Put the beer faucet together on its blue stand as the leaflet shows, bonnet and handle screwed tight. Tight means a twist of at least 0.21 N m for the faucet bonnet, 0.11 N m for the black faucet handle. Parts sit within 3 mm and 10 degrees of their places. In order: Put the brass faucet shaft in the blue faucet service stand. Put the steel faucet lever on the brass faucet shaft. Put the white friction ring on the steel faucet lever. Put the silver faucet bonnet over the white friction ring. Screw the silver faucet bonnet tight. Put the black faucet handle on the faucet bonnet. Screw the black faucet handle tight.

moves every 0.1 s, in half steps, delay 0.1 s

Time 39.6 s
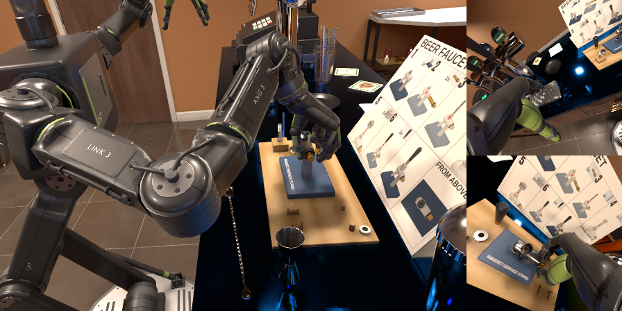C532 R534590391488599491599512500027t515526624i524570625m507567625r490542558l478541552e479565332 L464540500499600499401499486096t515512623i521394624m504394625r487393622l472396602e415534555

Rr500500504l500499502
Rr500500504l501498504
R498494496
R498474496502494499500r500500502l501499503
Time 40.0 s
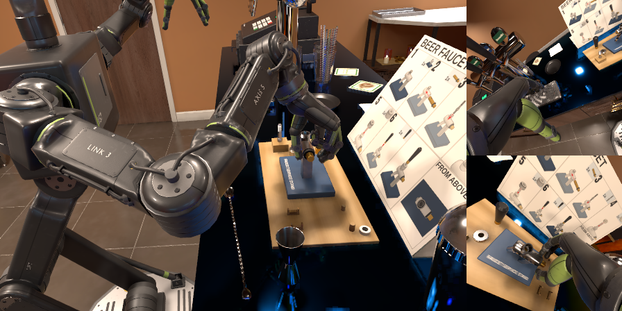C532 R534590391488599491599512500030t515524624i524570625m507569626r490541563l478539557e479565332 L464540500499600499401499486096t515512623i521394624m504394625r487393622l472396602e415534555

R498450501502488499500r500500502
R494436516503478497500l500500502
R491434533505468496500r500499501e509472509
R485456555505464496500e513478518
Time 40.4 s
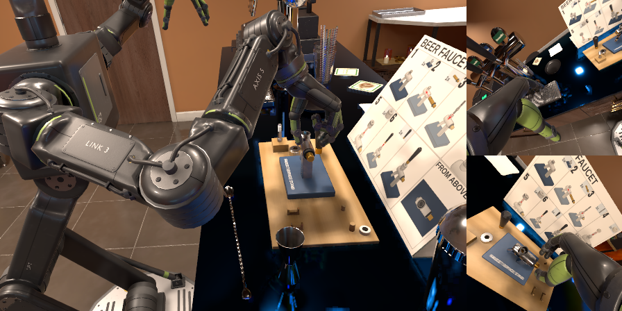C532 R534580393491599492599510513031t515524624i524570625m507569626r490541566l479539559e480562333 L464540499499600499401499487096t515512623i521394624m504394625r487393622l472396602e415534555

R481482570505466496500
R480506577505466496500
R481514579505464496500
R479520575505466498500
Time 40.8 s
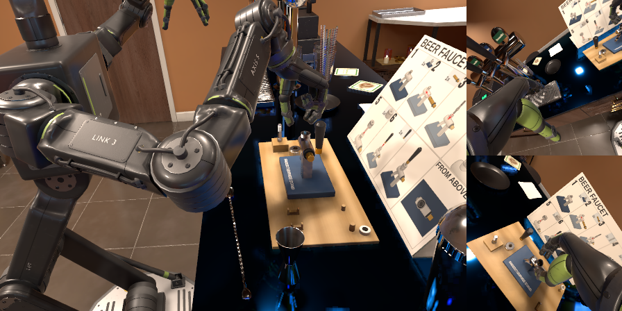C532 R530577409496600493592507538031t515524624i524570625m507569626r490540566l478539560e482560338 L464540500499600499401499486096t515512623i521394624m504394625r487393622l472396602e415535555

R481520574505466498500
R481520574507466497500
R481522570508468499500
R484526562506470499500
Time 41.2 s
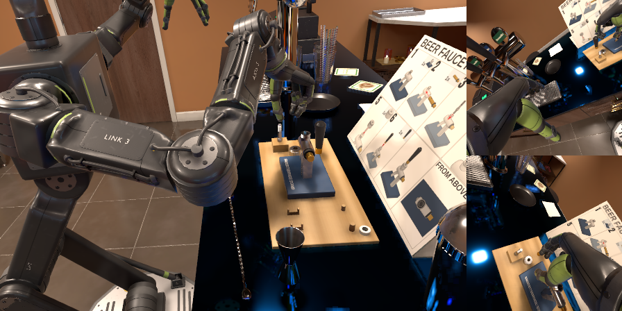C532 R526582426499600496579503561031t515524624i524570625m507569626r490540566l478539560e485564345 L464540500499600499401499487096t515512623i521394624m504394625r487393622l472396602e415534555

R485528550504474498500
R489528534504478498500
R493526519504484500500
R496516506504492500500
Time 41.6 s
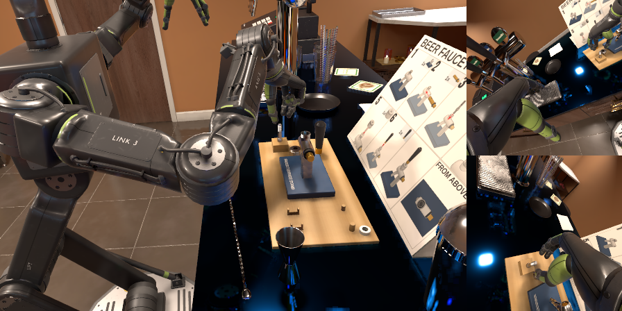C532 R524588436500600499566501575031t515524624i524570625m507569626r490540566l478539560e486569351 L464540500499600499401499486096t515512623i521394624m504394625r487393622l472396602e415534555

R497504499
hold
R499498498500500500500
hold
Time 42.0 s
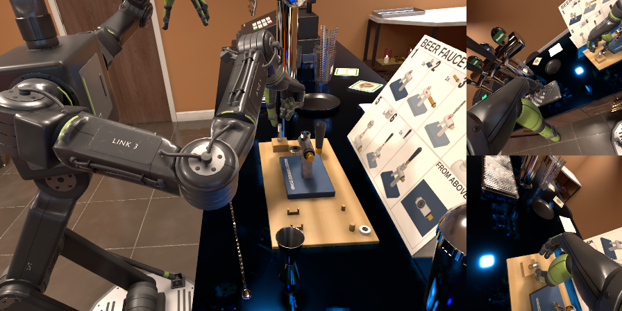C532 R524590437500600500565500576031t515524624i524570625m507569626r490540566l478539560e485571351 L464540500499600499401499487096t515512623i521394624m504394625r487393622l472396602e415534555

hold
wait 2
R496498495
hold
hold
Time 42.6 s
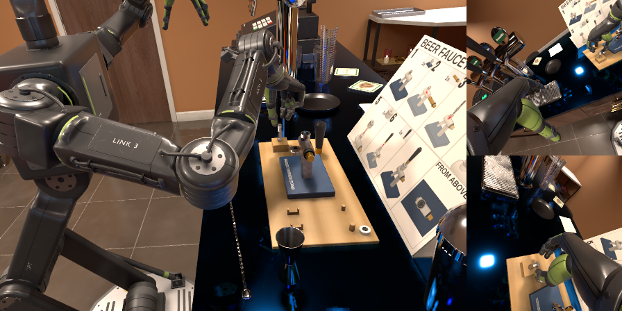C532 R524590437500600500565500576031t515524624i524570625m507569626r490540566l478539560e485571351 L464540500499600499401499486096t515512623i521394624m504394625r487393622l472396602e415534555

hold
R498506496t500504500i500496500m500494500
R498516496
R497520497t500504500i500496500m500494500
R497518497500498500500t500504500i500496500m500494500
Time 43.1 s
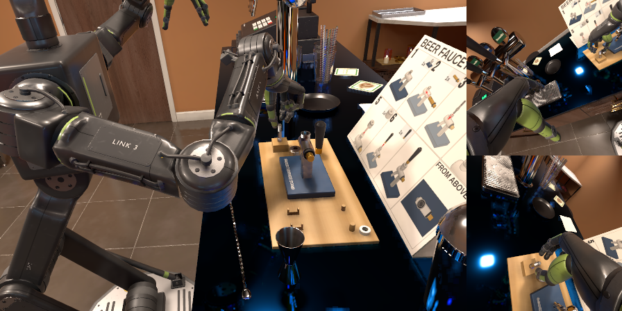C532 R524592436500600500565500576024t515527624i524567625m507565626r490540566l478539560e485572350 L464540500499600499401499487096t515512623i521394624m504394625r487393622l472396602e415534555

R499514498t500504500i500496500m500494500
R499510498t500504500i500496500m500494499
Rt500504500i500495500m500494499
Rt500504500i500495500m500495500
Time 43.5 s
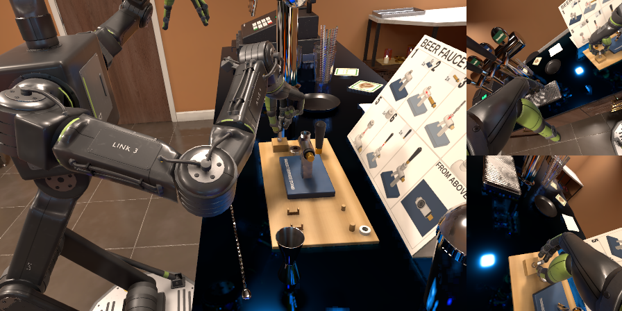C532 R524595436499600500564500577014t515531624i524562625m507558625r490540566l478539560e484574350 L464540500499600499401499487096t515512623i521394624m504394625r487393622l472396602e415534555

Rt499504500i500495500m500496500
Rt499504500i500495500m500496500
Rt500504500i500495500
Rt500501500i500495500
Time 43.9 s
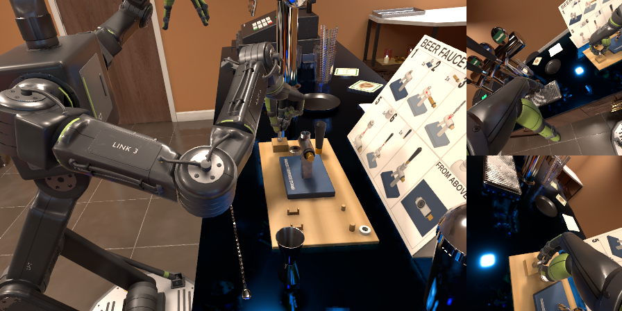C532 R524595436499600500564500577004t515535624i524556626m507553625r490540566l478539560e484574350 L464540500499600499401499487096t515512623i521394624m504394625r487393622l472396602e415534555

Rt500503499i499499499
Rt501508497i499498498m499497498r500500498l501501498
Rt501511496i499497498m499496498r500500497
Rt501508498l501501497
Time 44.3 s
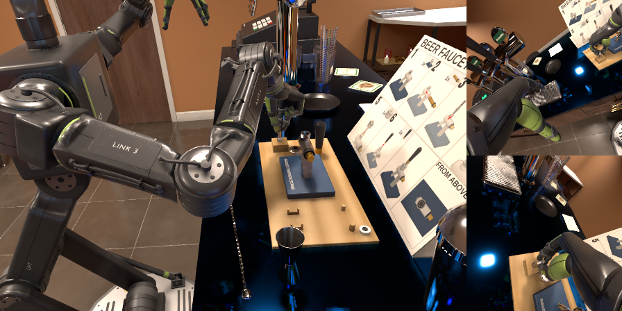C532 R524595436499600500564500577002t515537624i524555625m506551625r490540566l478539559e484574350 L464540500499600499401499487096t515512623i521394624m504394625r487393622l472396602e415534555

Ri499494498m500499499r500500497
Rt501504499i498493498r500500497l500500498
Rt502505499l500500498
Rm500500501r500500497l500500498
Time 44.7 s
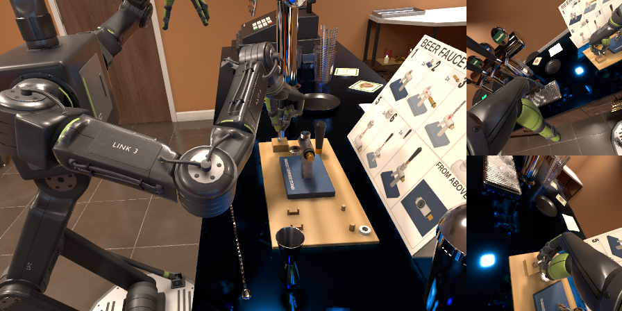C532 R524595436499600500564500577000t514539624i524555626m506549624r490540562l479540556e484574350 L464540500499600499401499487096t515512623i521394624m504394625r487393622l472396602e415534555

hold
Rr500501497l501501498
hold
Rt502506498l500501498
hold
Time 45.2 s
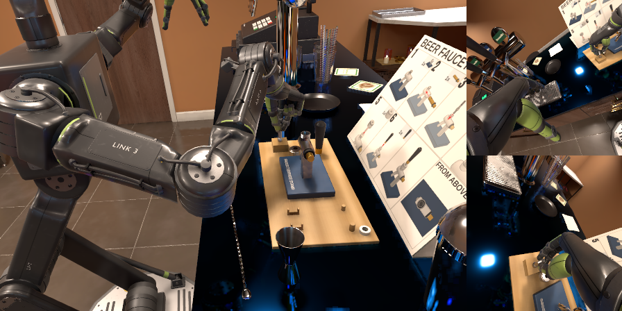C532 R524595436499600500564500577000t514539624i524555626m506549624r490541558l479541553e484574350 L464540500499600499401499487096t515512623i521394624m504394625r487393622l472396602e415534555

Rr500501499
hold
hold
Ri498493497r500501499
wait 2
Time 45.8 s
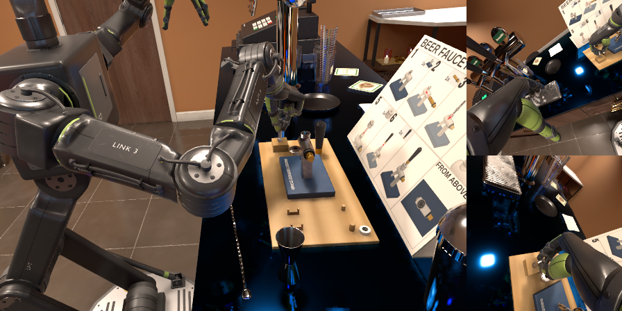C532 R524595436499600500564500577000t514539624i524555626m506549624r490542557l478541552e484574350 L464540500499600499401499487096t515512623i521394624m504394625r487393622l472396602e415534555

hold
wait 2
R498490496
R498478496
R499464498
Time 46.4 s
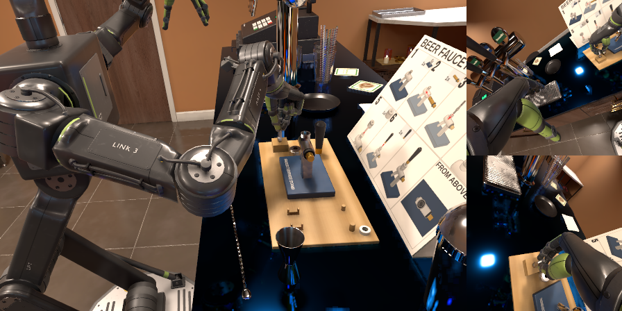C532 R524594436499600500564500577000t514539624i523555625m506549624r490542557l478541552e484573350 L464540500499600499401499487096t515512623i521394624m504394625r487393622l472396602e415534555

R497454499e509468505
R497450499e509466505
R498454496e507472506
R497472497e504490509
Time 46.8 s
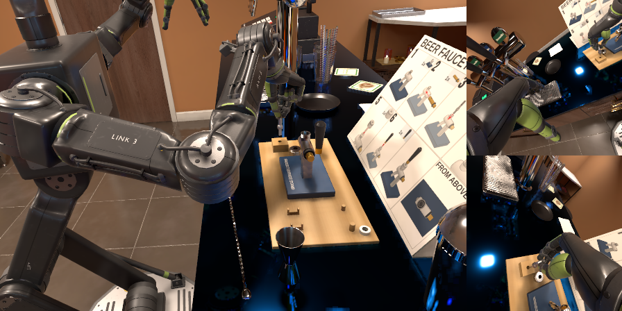C532 R524585436499600500564500577000t514539624i523555625m506549624r490542557l478541552e486568351 L464540500499600499401499487096t515512623i521394624m504394625r487393622l472396602e415534555

Re502496504
hold
hold
R504484480502530499500
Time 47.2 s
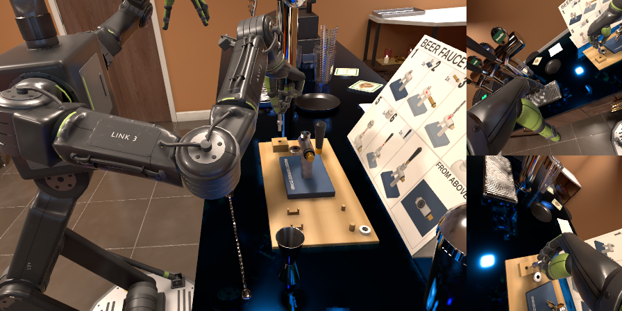C532 R523583436499600500564500577000t514539624i523555625m506549624r490542557l478541552e486566351 L464540500499600499401499486096t515512623i521394624m504394625r487393622l472396602e415534555

R509472461502560499500
R509466452501572497500
R509466452501574497500t503507498i498491497l500501499
R510464454501576497500t503509497
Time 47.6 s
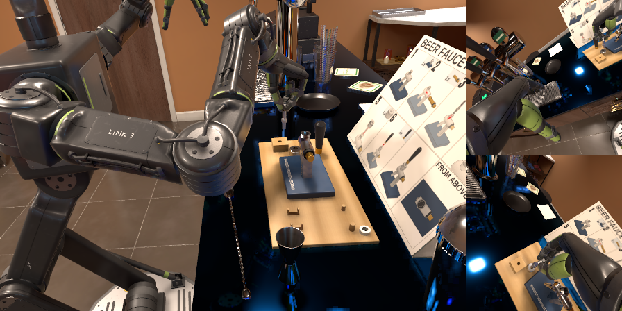C532 R526578429501600501590499544000t514539624i523555625m506549624r490542556l478541552e486563350 L464540500499600499401499487096t515512623i521394624m504394625r487393622l472396602e415534555

R511464456501576497500r499501499e507456510
R509466456499576498500e505428506 Le500500500
R509464452499576498500i498490496e501406506
R509464452499576498500e495404509
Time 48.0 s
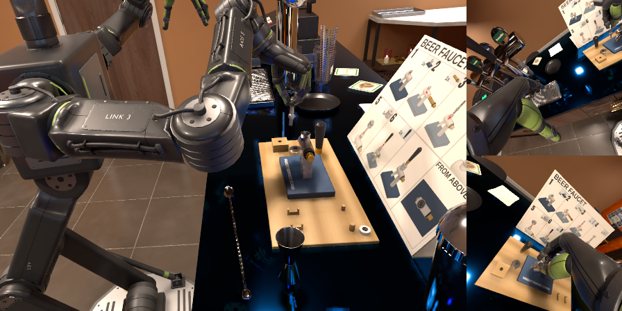C532 R528571419503600501599497488000t514539624i523555626m506549624r489543556l478542551e488553351 L464540500499600499401499486096t515512623i521394624m504394625r487393622l472396602e415534555

R510466449499576498500e491408515
R511472451498576496500e487414519
R512480453498572496500e487426524
R509498461499560498500e491450524
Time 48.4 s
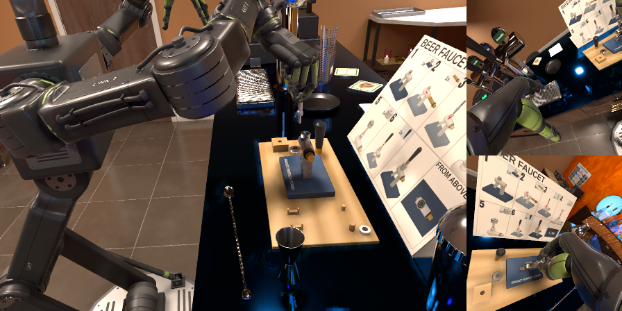C532 R531565409505600498577495436000t514539624i524555626m506549624r489543556l478542551e486533353 L464540500499600499401499486096t515512623i521394624m504394625r487393622l472396602e415534555

R505514476499544498500e496474521
R501514487499524498500t502507498i498491497e499492513
Rt502506498i498492497m501501501e499494507
Rt502505499
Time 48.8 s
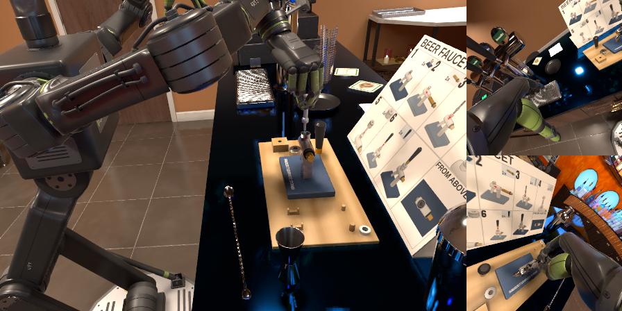C532 R533567404505600496556494417000t514539624i524555626m506549624r489543556l478542551e484526357 L464540500499600499401499486096t515512623i521394624m504394625r487393622l472396602e415534555

hold
Rt503506498m500502500
hold
R499500498
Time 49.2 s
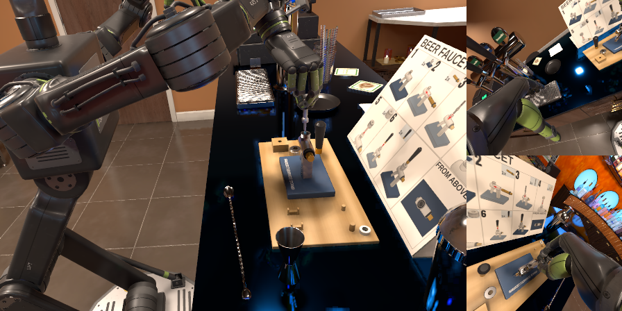C532 R532567405505600496556494418000t514538624i523555626m506549624r489543556l478542551e484526357 L464540500499600499401499487096t515512623i521394624m504394625r487393622l472396602e415534555

R498500501
hold
hold
hold
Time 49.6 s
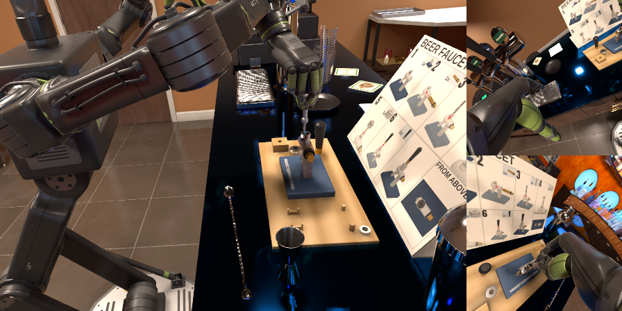C532 R533567405505600496557494418000t514539624i523555626m506549624r489543556l478542551e484526358 L464540500499600499401499487096t515512623i521394624m504394625r487393622l472396602e415534555

R499502494503504497500
R499510492506506495500e498498490
R499520494505504496500e497494493
R498526496e496490500
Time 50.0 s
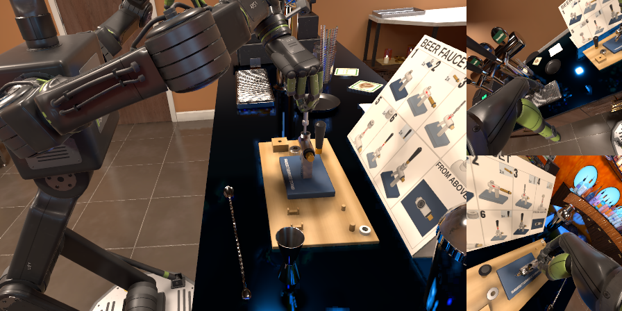C532 R533569404507600498554495416000t514539624i523555626m506549624r489543556l478542551e484526357 L464540500499600499401499487096t515512623i521394624m504394625r487393622l472396602e415534555

R497526497e497492503
R497518499e499496503
R499514498e499496503
R498516496e499496503
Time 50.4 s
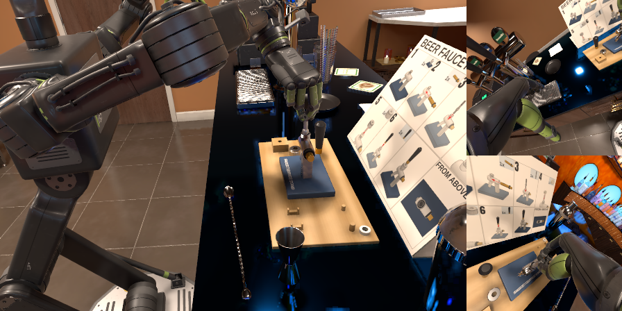C532 R533574404508600498554494416000t514539624i523555626m506549624r489543556l478542551e483524356 L464540500499600499401499487096t515512623i521394624m504394625r487393622l472396602e415534555

R497512497e499496503
R497506497e497492503
Re497492503
hold
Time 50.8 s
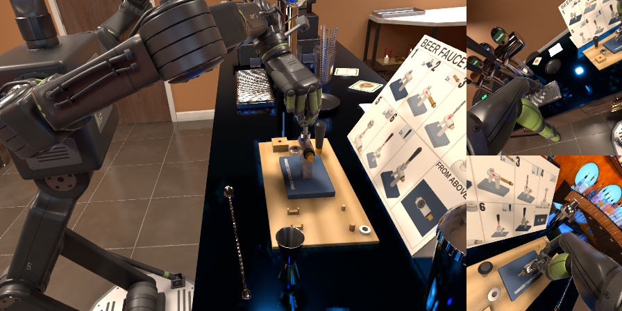C532 R533577404508600498554494416000t514539624i523555626m506549624r489543556l478542551e483523357 L464540500499600499401499487096t515512623i521394624m504394625r487393622l472396602e415534555

hold
hold
hold
hold
R498496496
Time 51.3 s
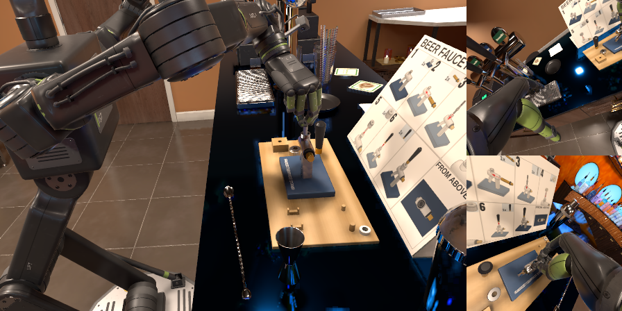C532 R533577404508600498554494416000t514539624i523555626m506549624r489543556l478542551e483522357 L464540500499600499401499487096t515512623i521394624m504394625r487393622l472396602e415534555

hold
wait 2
Rt502504499i499496498m500501501r500500501
Rt501493502i500509502m499495494
Rt501476503i498528503m499489477r500499502l500499501
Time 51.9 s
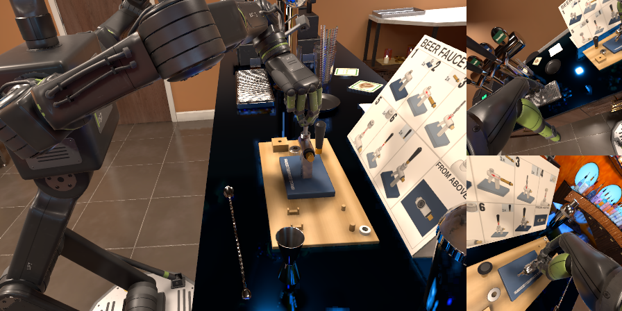C532 R533576404508600498554495416000t514539624i523555626m506549624r489543556l478542551e483522357 L464540500499600499401499487096t515512623i521394624m504394625r487393622l472396602e415534555

Rt499461502i496539501m500491460r500498506l501497503
Rt500458498i493539496m501499462r500499504l501498506
Rt500471496i493524495r500499507l501499504
Ri496512496l500500502
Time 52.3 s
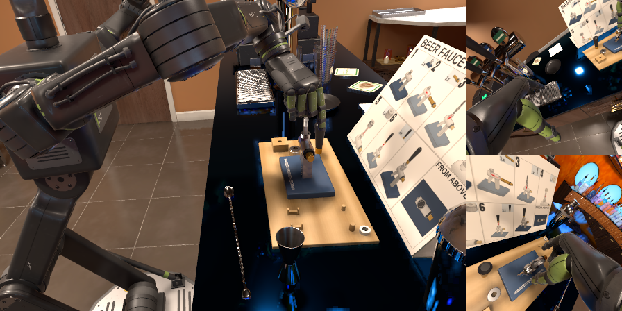C532 R533576404508600498554494416049t515503627i520594627m506539585r490541561l478540554e483522357 L464540500499600499401499487096t515512623i521394624m504394625r487393622l472396602e415534555

Rm500502497r500499503l500500502
Rm500502497r500500502
R499486494500492500500t500511501i499490501l501499503e493486494
R501462488500478500500t500511501i499488501e480466480
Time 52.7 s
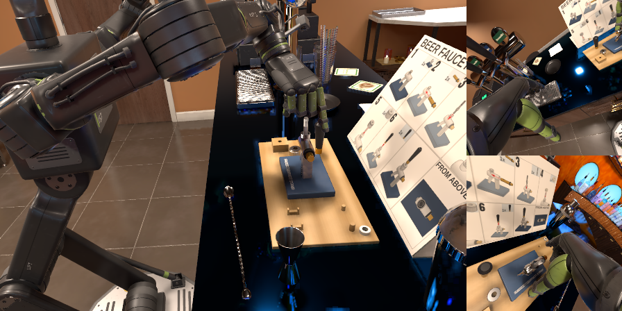C532 R533576404508600498554494416069t515489623i516603625m506543576r490540565l478540558e483522357 L464540500499600499401499487096t515512623i521394624m504394625r487393622l472396602e415534555

R507462473501464502500t500512500i500489500e475472454
R516490449501452502500t500509495i500491491e475498426
R523520435501448502500t500511489i500490485e480530406
R525536434501446502500t501512484i501489484
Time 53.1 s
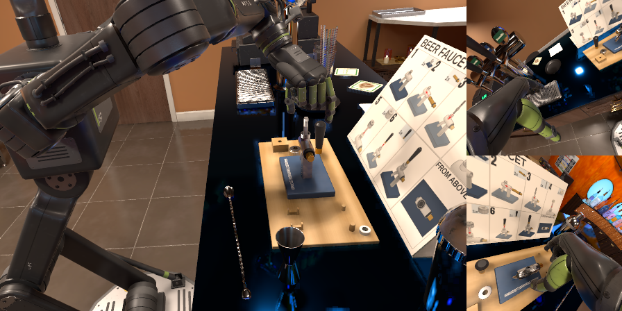C532 R535572399507600500573495432047t515503624i515588624m506544575r490541566l479539559e478518347 L464540500499600499401499487096t515512623i521394624m504394625r487393622l472396602e415534555

R523544439499446503500t501510487i502490490
R521548440499444503500t501512492i502491496
R520546443498444501500t499502499i499500500m500500499r500500499l500501500
R519546441498446501500t500503499i500497500
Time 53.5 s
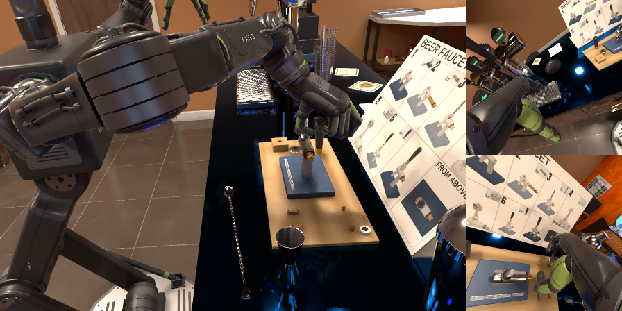C532 R540581386504600502594497467026t516518608i517574608m506544575r490541566l479539559e472528328 L464540499499600499401499487096t515512623i521394624m504394625r487393622l472396602e415534555

R520548443499446503500t500502499
R522548442499446503500t501504499
R522546442498446501500t500500499i500498499e477532469
R522546442498444501500t501502499i501496498m500500499r500500499l500500499e483530477
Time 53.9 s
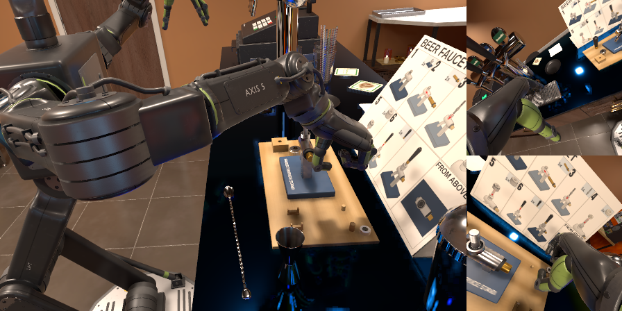C532 R545591373501600502600499508021t516522606i517571608m506544574r490541566l478539559e466537316 L464540499499600499401499487096t515512623i521394624m504394625r487393622l472396602e415534555

R521544444498446501500t500499500i500499500m500500501r500499500l501500500e492530486
R518542448497450499500t500503500i500497500m500500499r500500499l501500499
R516536453499456498500t500501501i500502501m500500501r500500501l500500501
R511528462499464498500t500501500i500502500
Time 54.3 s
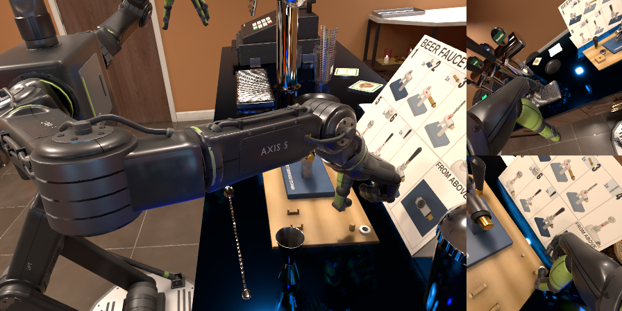C532 R550602361499600501589500545019t517522606i517569607m506544574r490540565l479539559e464544313 L464540499499600499401499487096t515512623i521394624m504394625r487393622l472396602e415534555

R507518477499476498500
hold
hold
R496496502
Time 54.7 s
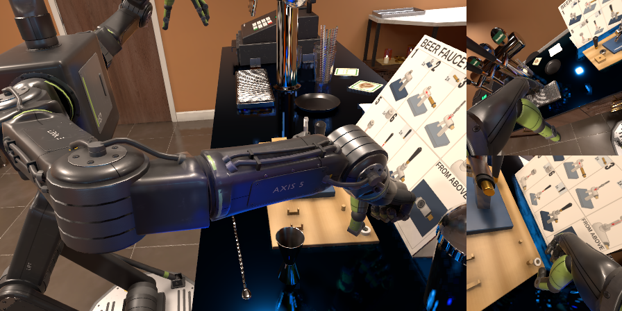C532 R553606356500600501579500561018t517524606i517571607m506544574r490540566l478539560e465548313 L464540499499600499401499487096t515512623i521394624m504394625r487393622l472396602e415534555

hold
hold
hold
R498498501498498501500
hold
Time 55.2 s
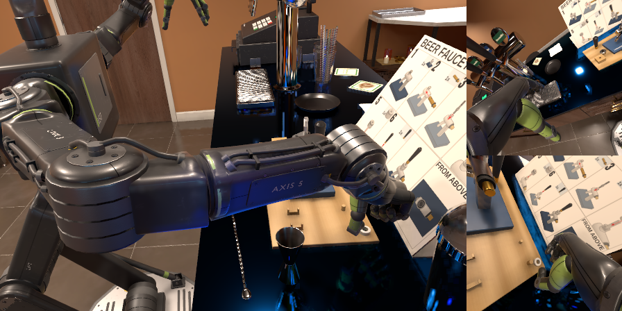C532 R553606356500600500579500561019t517524606i517571607m506544574r490540566l478539560e464548313 L464540499499600499401499486096t515512623i521394624m504394625r487393622l472396602e415534555

R499496503500500500500
hold
hold
R496508502
